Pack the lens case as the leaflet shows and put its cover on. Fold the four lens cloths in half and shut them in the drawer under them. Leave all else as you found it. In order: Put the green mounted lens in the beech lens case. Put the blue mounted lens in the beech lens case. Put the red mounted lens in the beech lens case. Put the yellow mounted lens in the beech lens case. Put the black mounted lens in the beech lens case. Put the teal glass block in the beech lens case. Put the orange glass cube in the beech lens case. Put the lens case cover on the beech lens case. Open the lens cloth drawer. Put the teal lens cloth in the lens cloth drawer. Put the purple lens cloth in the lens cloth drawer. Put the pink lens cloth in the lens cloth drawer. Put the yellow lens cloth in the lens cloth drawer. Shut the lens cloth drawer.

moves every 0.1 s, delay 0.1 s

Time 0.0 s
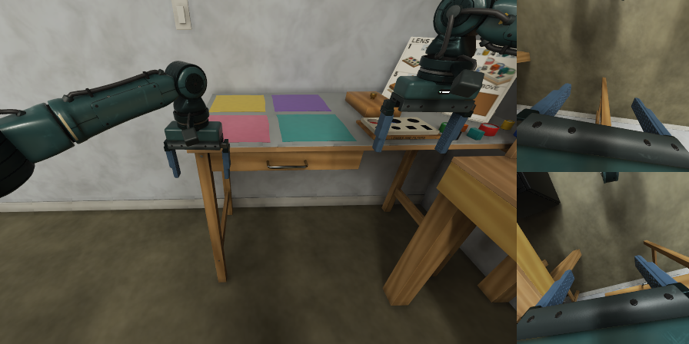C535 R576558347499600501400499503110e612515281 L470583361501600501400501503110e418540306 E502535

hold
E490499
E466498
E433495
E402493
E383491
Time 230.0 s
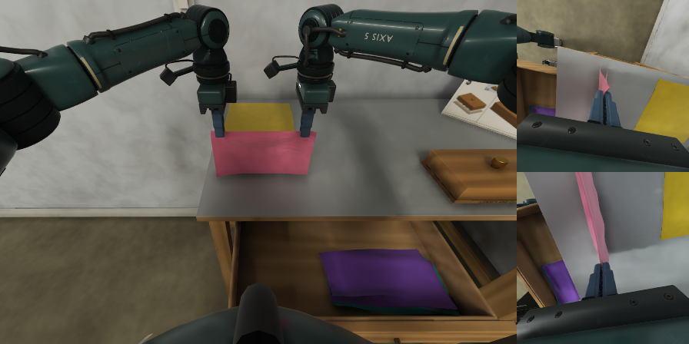C543 R531578363500600500499500600002e580522306 L481578363500600501499499600002e430533308 E500543

R502492494 L502492494
hold
hold
hold
hold
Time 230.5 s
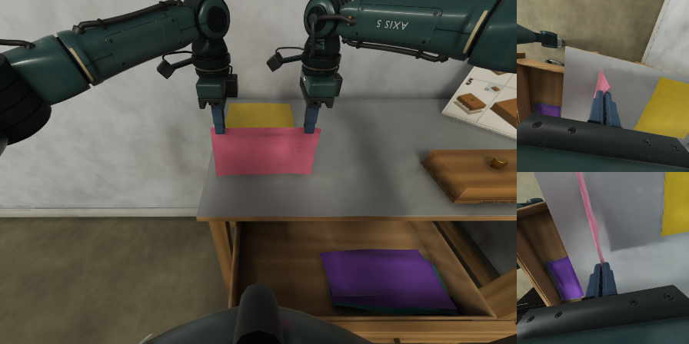C544 R532575360500600500499500600002e583519304 L482575360500600500499500600002e429532308 E500543

hold
hold
hold
hold
hold
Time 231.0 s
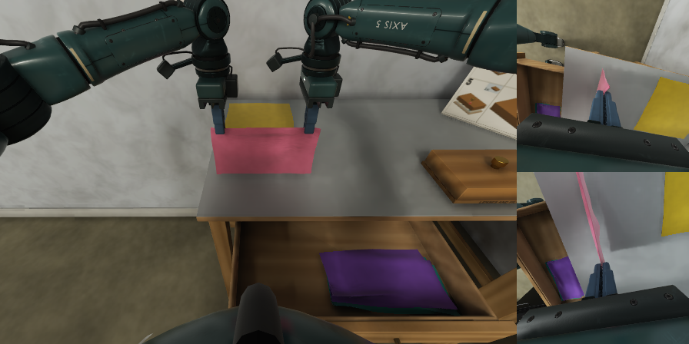C543 R532575360500600500499500600002e583519304 L482575360500600500499500600002e429532308 E500543

hold
hold
hold
R505499493 L504499493
R510499486 L509499486
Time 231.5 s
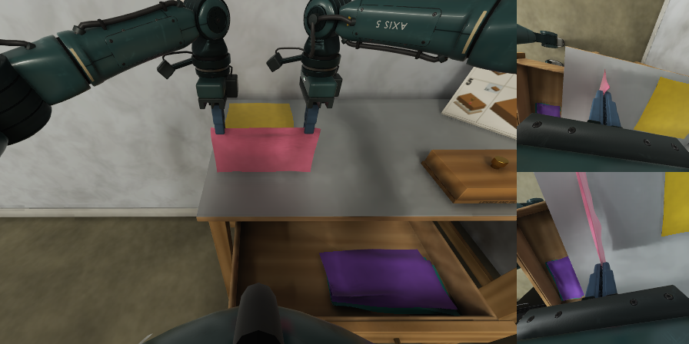C543 R532575360500600500499500600002e583519304 L482575360500600500499500600002e429532308 E500543

R512498483 L511499482
R512499483 L511499482
R511499482 L511500482
R512500480 L511500481
R512500480 L511500480
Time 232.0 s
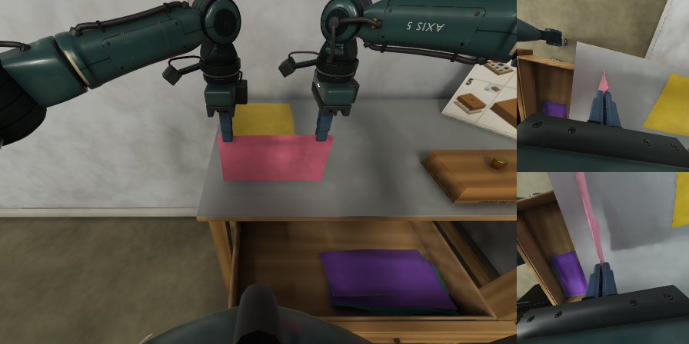C544 R538574351500600500499500600002e593518300 L488575351500600500499500600002e428532307 E500543

R512500480 L511500480
R511500480 L511500480e501496500
R511500480 L511500480
R512500480 L511500480
R512500480 L511500480
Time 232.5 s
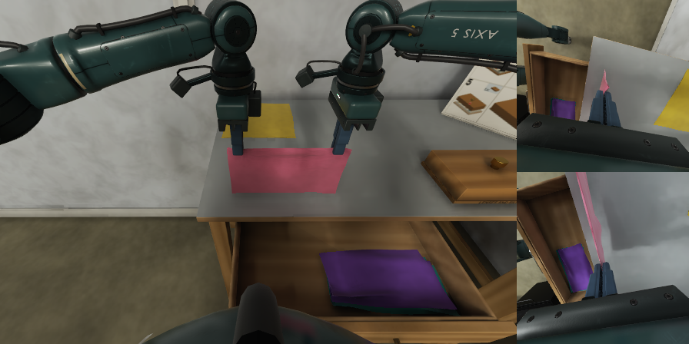C543 R544575340500600501499499600002e603517294 L494575340500600501499499600002e427531307 E500543

R512500480 L511500480
R511500480 L510501480
R508505482 L507505482
R504510484 L504510484
R502513485e506501494 L502513485
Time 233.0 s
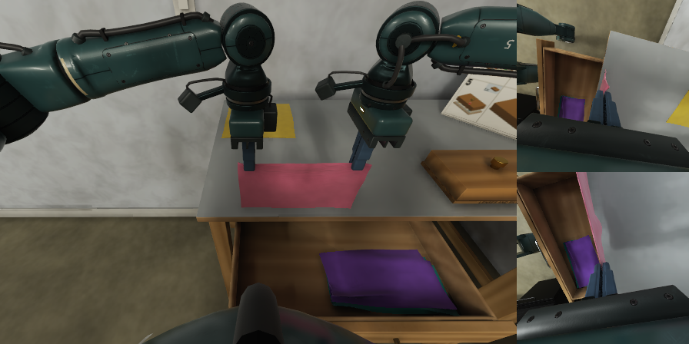C543 R550576329500600501499499600002e612518287 L500576329500600500499500600002e428532308 E500543

R502512486 L501513487
R502507492 L500507492
L500502497
hold
R500500500
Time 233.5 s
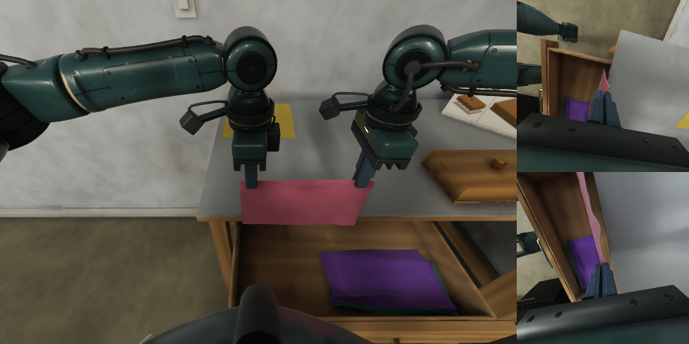C543 R551580324500600500499500600002e615519284 L501580323500600500499500600002e428534308 E500543

hold
hold
hold
hold
R501509500 L500509500e500500500
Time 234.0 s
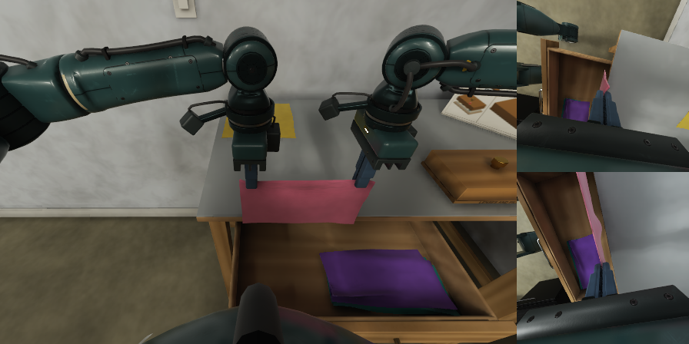C543 R551580324500600500499500600002e615519285 L501580323500600500499500600002e428534308 E500543

R501518500 L500518500
R500521500 L499520500
R500520500 L499520500
R500520499 L499520500500500501500
R501520500 L500520500
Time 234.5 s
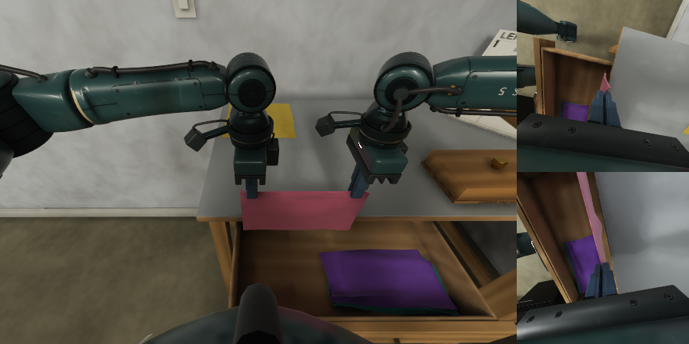C543 R551589324500600500499500600002e615522286 L501589323500600500499500600002e427537308 E500543

R501521500 L500521500
R500520499 L499520500
R500518497 L499518498
R500516495 L500516496
R501514495 L500515494
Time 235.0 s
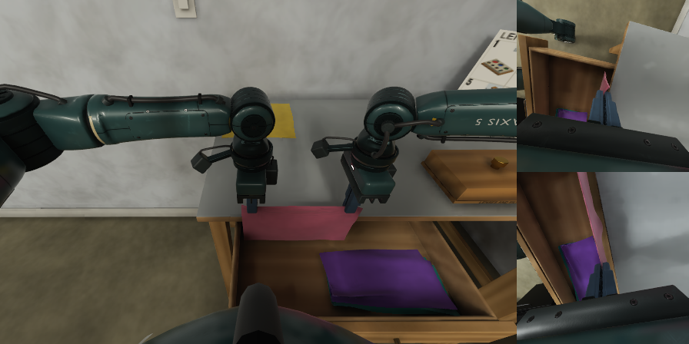C544 R551600323500600500499500600002e615527288 L501600323500600500499500600002e427543308 E500543

R501514494e499502501 L499514494
R500512492 L499512492
R500509491 L499510490
R501508491 L500508490
R501508490 L500508490
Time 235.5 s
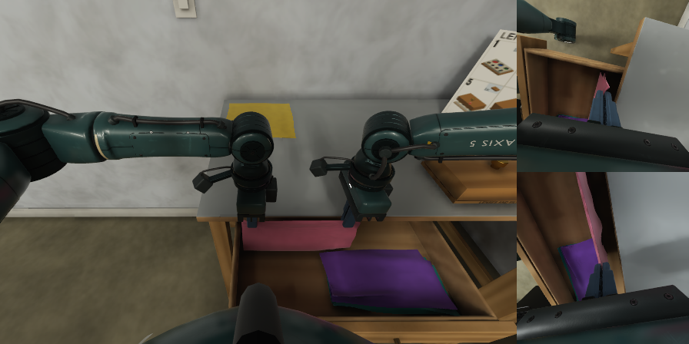C543 R551607319500600500499500600002e615529288 L501607319499600500499500600002e427547308 E500543

R500508490 L499508490
R500508490 L499508491e500500500
R500508490 L500508490
R501508490 L500508490
R501508490 L499508490
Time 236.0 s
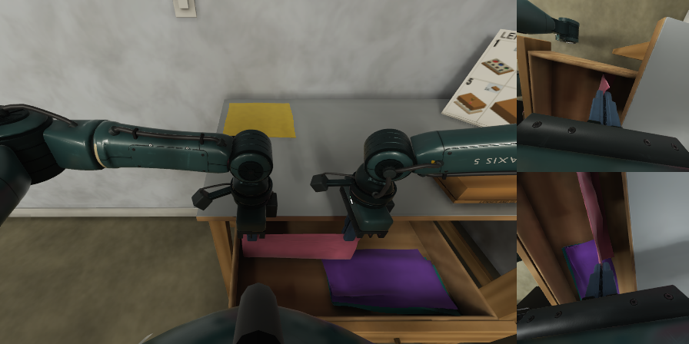C543 R551611314500600500499500600002e617531287 L501611314499600500499500600002e427548308 E500543

R500509490 L499509490
R500509490501501500500 L499509490501500500500
R501509490 L500509490
R501508490501500500500 L500509490501500500500
R500508490 L500509490501500500500
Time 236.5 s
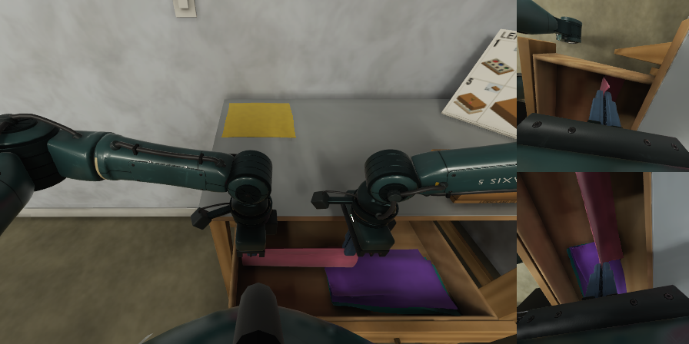C543 R551616308500600501500499600002e618533286 L501616308500600501499499600002e427551308 E500543

R500509490501500499500 L499508490502500500500
R500509490502500499500e501501501 L499508490
R500509490e500502501 L500509490
R501509490501500500500e500503500 L500509490501500500500
R501508491501500500500e502504499 L499508491
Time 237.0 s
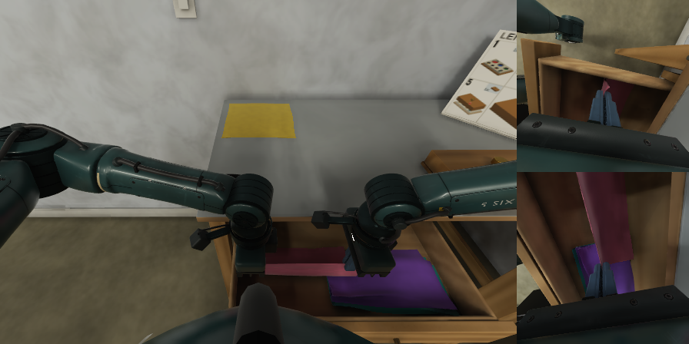C543 R551621303500600503499497600002e618536286 L501621302500600503499497600002e427554308 E500543

R500507492502500500500 L499507492502500500500
R500507492 L500507492502500501500
R501507493501500500500 L500507492
R501507493502500500500 L499507493501500500500
R500506492e503509498 L499507493502500500500
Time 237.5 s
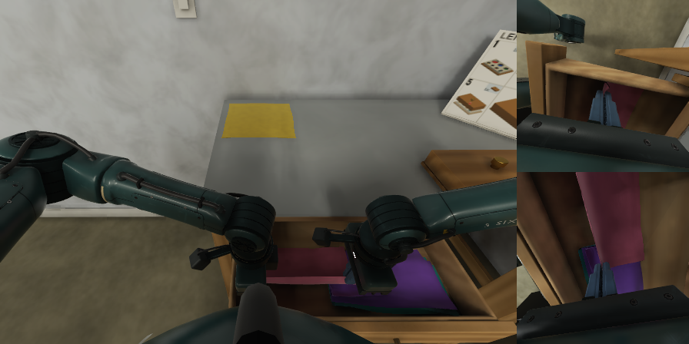C543 R551626298500600506499494600002e619539286 L501626298499600506499494600002e429557307 E500543

R500506492502500500500e503512497 L499507492502500500500
R501507493e503512497 L500507492502500500500
R501506494501500500500e502508499 L500505494
R500504495501500499500e500505499 L499504495501500501500e501502501
R500503496502500499500e500504500 L499504496502500501500e503500501
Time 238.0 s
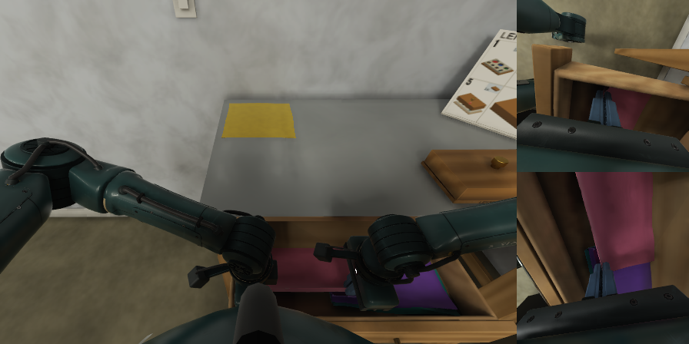C543 R551629294500600509499491600002e620543285 L501629294500600509499491600002e430559307 E500543

R500503496 L500504496e503502500
R501504495501500500500 L500503496501500500500
R501504496501500500500 L499503496501500500500
R500502497501500500500 L500502497501500500500
L500501499
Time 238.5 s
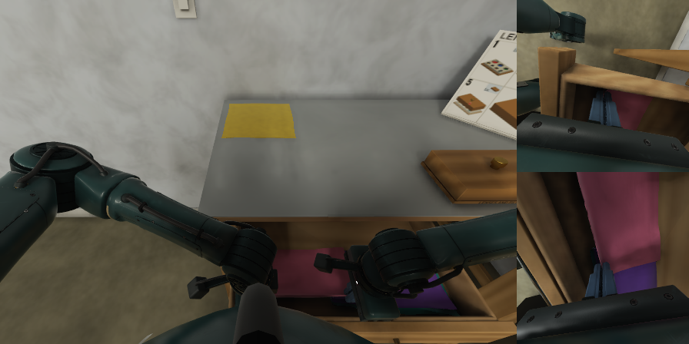C543 R551632292500599511499489599002e620546285 L501631291500599511499489599002e431561307 E500543

hold
hold
R501500501500500500516 L499500500500500500517
hold
R500500500 L500500500
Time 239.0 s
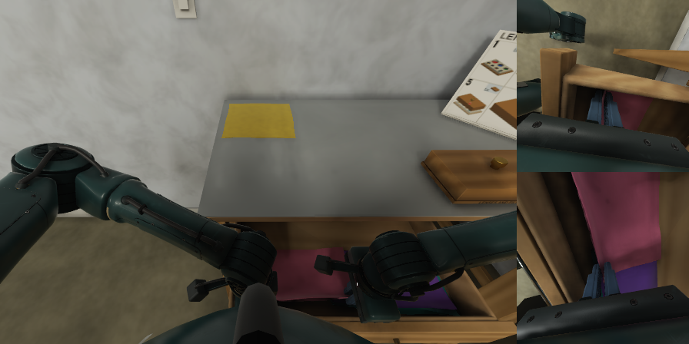C543 R551632292500599512499488599012e620546285 L501632291500599512499488599010e431561307 E500543

hold
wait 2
R500497498 L500497499
R500495497499500500500 L500495497499500500500
R500494497 L500494496498500500500
R500493498499500500500 L500494497
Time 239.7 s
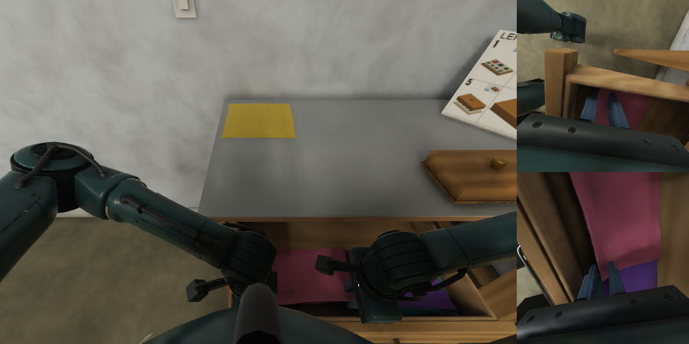C543 R551631291500599511499489599018e620546284 L501631290500599511499489599019e431561307 E500543

R500491499498500500500 L500491498499500500500
R500488499 L501488499499500500500
R500487499499500500500 L500486500498500500500
R500486501499500500500 L500485501
R500480505 L500480505500500500500
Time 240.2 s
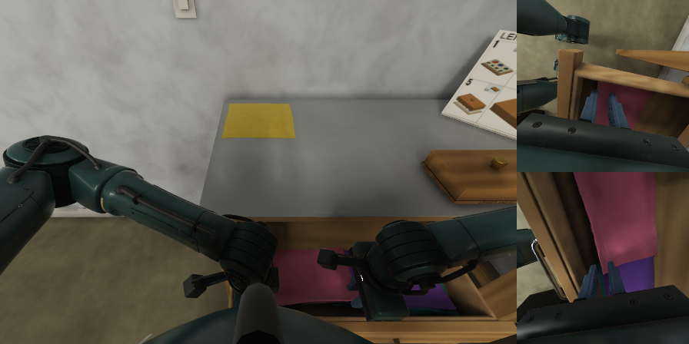C543 R551625290500600509499491600018e621543283 L501625289500600508499492600019e431558308 E500543

R500473509501500500500 L500474509501500500500
R500471510e502481495 L500471511502500500500
R500471510502500499500 L500471511
R500471511 L500470510502500500500
R500473510501500500500 L500472510
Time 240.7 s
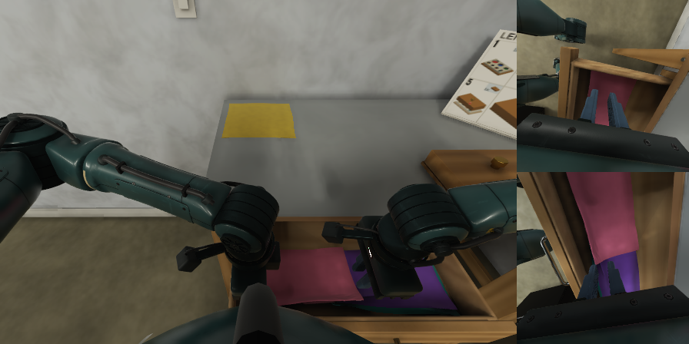C543 R551610294500599511499489599018e623534281 L501610294500599510499490599019e429550308 E500543

R501484506 L500484506
R501495502
L500500500
hold
R499500503501500500500 L499499503501500500497
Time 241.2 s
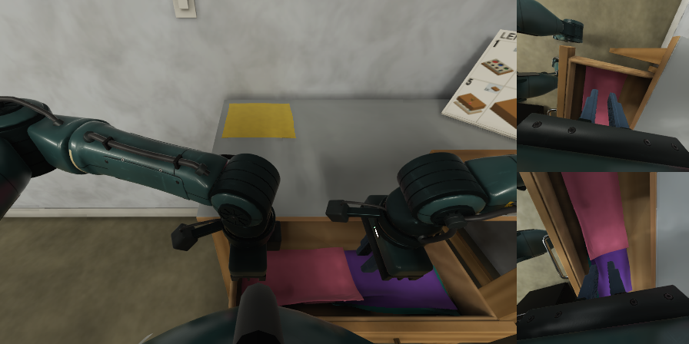C543 R551603297500599511499489599018e624531279 L501603297500599511499489599019e428545308 E500543

R494495518503500500500 L495495518503500500500
R488490534505500500497 L489490534505500500500e486488495
R485488541506500500500e484489517 L487488541506500500500e482486495
R486487541506500500496e484489516 L487488541506500500497
R487487541506500500500e484491515 L487487541506500500500
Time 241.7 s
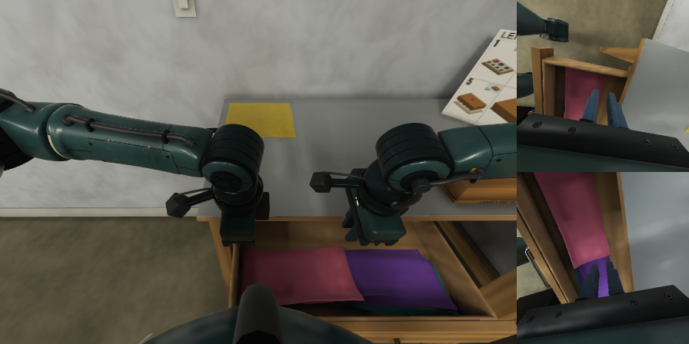C544 R546598312500598519499481598013e619528284 L496598311500598519499481598013e422541307 E500543

R486488541506500500500 L486487541506500500500
R486487541507500500500 L486487541506500500500
R487489541507500500497 L488489541506500500496
R489495543507500500500 L490495542507500500500
R491502544508500501500 L492502544508500500500
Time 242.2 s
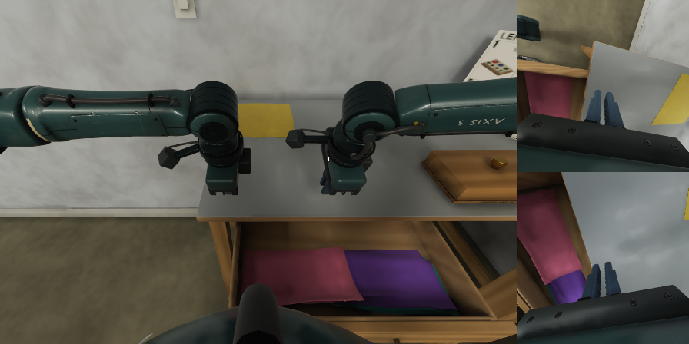C543 R539592335500595530499470595010e609525292 L489592334500595530499470595008e415538304 E500543

R493505545508500501500e484503512 L493506545508500500500
R493505545508500500500 L493506545508500500500
R493505545508500500500 L493506545508500500500e504503502
R493506545508500500497 L493505544508500500503e507501503
R493506546509500500500 L494505545508500500503
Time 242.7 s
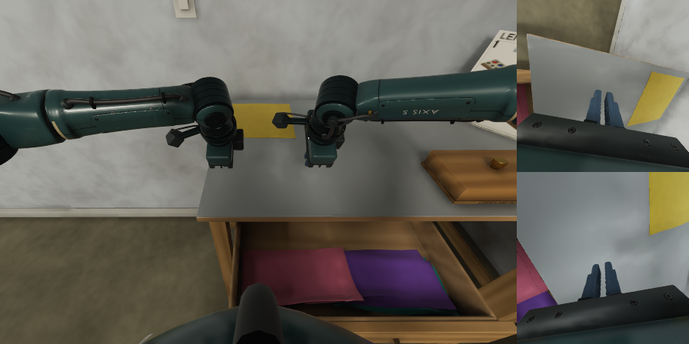C543 R534594360500590544500456590010e600527300 L484595359499590544499456590010e416540304 E500543

R493506545508500500494 L493505545508500500489
R493504545508500500500 L493505545509500500500
R493505544508499500500 L494505544509500500500
R493505545509499500500 L494505544508500500500
R493505544508500501500e474511510 L495505543507501499500
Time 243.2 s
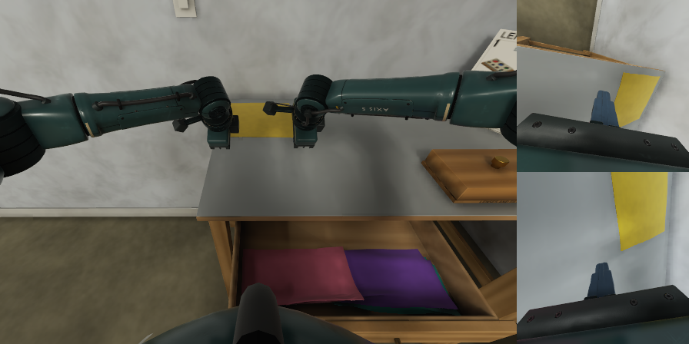C543 R530596385500583556499444583000e588533306 L480597384499582557499443582000e421543306 E500543

R496507536506500501500 L497506536506501499500
R499508527505500500500 L500507527505500500500
R500509523504500500500 L502508523504500500500
R500508523504500500500 L502508523504500500500
R500508523504500500500 L501509523504500500500
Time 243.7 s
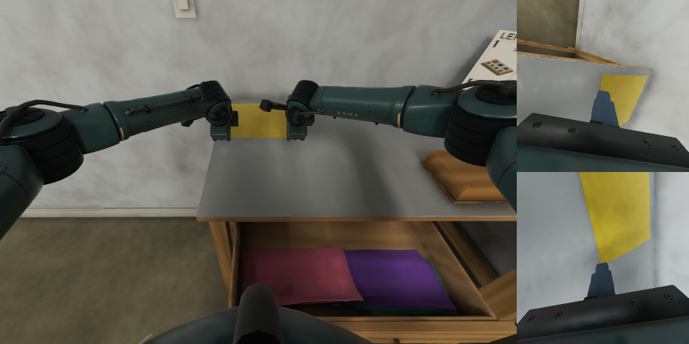C543 R529601402500577564500436577000e576540310 L478601402499577564500436577000e430549309 E500543

R500508524504500500500 L501508523504500499500
R499508524503500500500 L501507523503500499500
R499508522503500500500 L500507522503500500500
R500507514 L500507514
R501506507 L500507507
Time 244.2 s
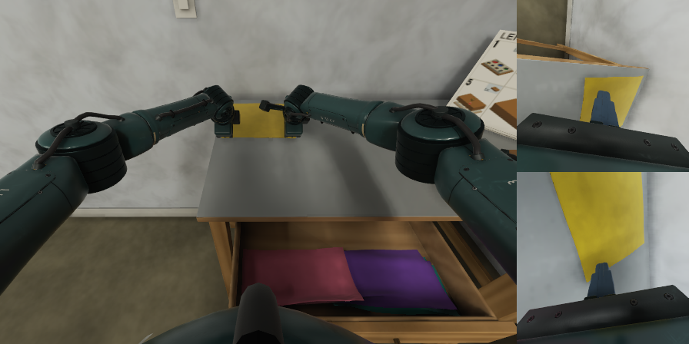C544 R529606415500573569499431573000e563549311 L478605414499573569500431573000e444554310 E500543

R500506504 L500506504
R499506504 L501506503
R500504502 L500504503
hold
hold
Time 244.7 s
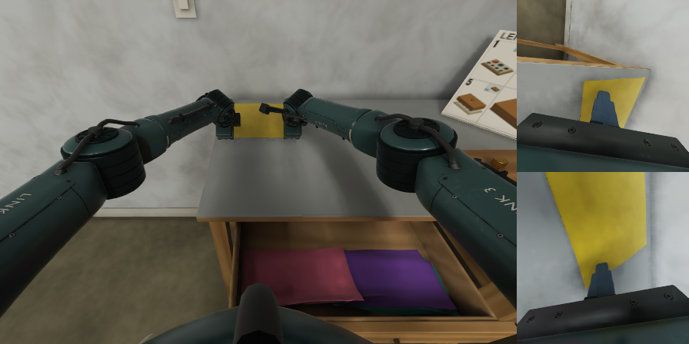C544 R529608416500572569499431572000e557553311 L478608416499573569500431573000e450556310 E500543

hold
R500501501 L500501500
R500502501 L500502500
R499503500 L500503500
R499503500 L500503500
